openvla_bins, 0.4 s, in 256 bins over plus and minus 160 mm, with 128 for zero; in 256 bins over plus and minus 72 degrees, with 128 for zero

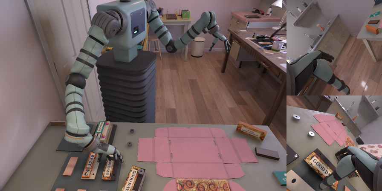R -139 275 749, 3 83 55, 100 0 -6, 61, tips 13 -10 103, 13 89 104, 5 37 63. L 468 -280 1100, 2 82 57, -92 -21 34, 81, tips 13 10 103, 18 -89 104, 3 -90 105. Base. Camera 1519, -3 -82 -57

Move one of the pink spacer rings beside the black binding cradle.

122 103 126 131 111 117 106 128 143 118 128 111 118 128 128 128 128 128 128 128 128 128 255 128 128 128 128 128 128 128 128 128 128 128 128
